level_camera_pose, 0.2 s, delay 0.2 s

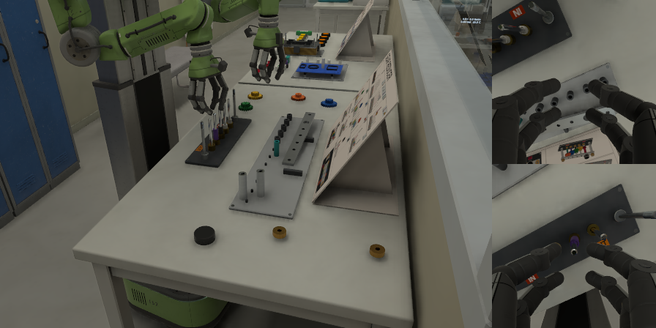R -111 421 1085, 10 99 -9, -68 1 -73, 26, tips 18 -21 147, 18 21 146, -18 21 147, -18 -20 147. L 60 373 1217, 0 100 0, 68 0 73, 29, tips 18 22 146, 18 -23 147, -18 -22 146, -18 22 146. Base. Camera 544, -1 49 87, 100 3 0
R472605521510599491432501427026t500500500i500500500m500500500r500500500 L515593554500600500568500573029t500500500i500500500m500500500r500500500 B500500500

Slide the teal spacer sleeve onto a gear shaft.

R480602518508599493432500427026i500499500r500499500 Li500501500
